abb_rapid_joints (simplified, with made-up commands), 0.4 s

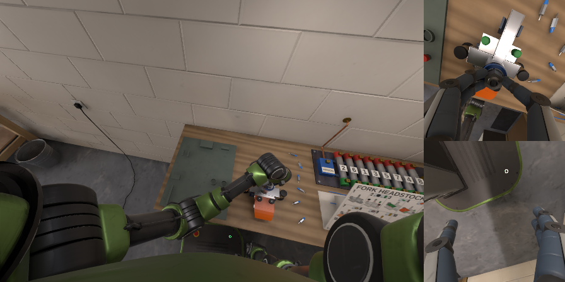R joints 21 -15 32 -3 -51 -1, 32 -207 538, 8 -3 -100, 95 -29 9, 126, tips 0 -75 146, 12 74 147, -12 74 147. L joints -57 17 90 16 -71 155, 360 -255 971, 0 0 -100, 16 -99 0, 23, tips 0 20 144, 12 -20 147, -12 -21 146. Torso joints 734. Base. Camera 101 4 1726, 53 5 -84, 8 -100 0
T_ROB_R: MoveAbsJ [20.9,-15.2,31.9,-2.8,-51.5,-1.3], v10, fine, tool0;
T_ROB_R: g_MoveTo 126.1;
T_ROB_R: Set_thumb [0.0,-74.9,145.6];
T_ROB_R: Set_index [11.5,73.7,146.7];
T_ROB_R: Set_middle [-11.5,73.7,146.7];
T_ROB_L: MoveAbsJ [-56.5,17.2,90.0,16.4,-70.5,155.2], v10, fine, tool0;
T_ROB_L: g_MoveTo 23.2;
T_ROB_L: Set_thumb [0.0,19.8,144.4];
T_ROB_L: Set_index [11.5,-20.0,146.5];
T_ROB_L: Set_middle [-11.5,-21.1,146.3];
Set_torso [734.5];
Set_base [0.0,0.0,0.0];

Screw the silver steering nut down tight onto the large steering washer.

T_ROB_R: MoveAbsJ [20.5,-15.2,31.8,-2.6,-51.4,-1.2], v10, fine, tool0;
T_ROB_R: Set_thumb [0.0,-74.8,145.6];
T_ROB_R: Set_index [11.5,73.6,146.8];
T_ROB_L: MoveAbsJ [-54.6,18.8,87.7,26.7,-76.2,138.0], v150, fine, tool0;
T_ROB_L: g_MoveTo 5.4;
T_ROB_L: Set_thumb [0.0,0.3,136.1];
T_ROB_L: Set_index [11.5,-1.8,139.8];
T_ROB_L: Set_middle [-11.5,-3.1,139.7];
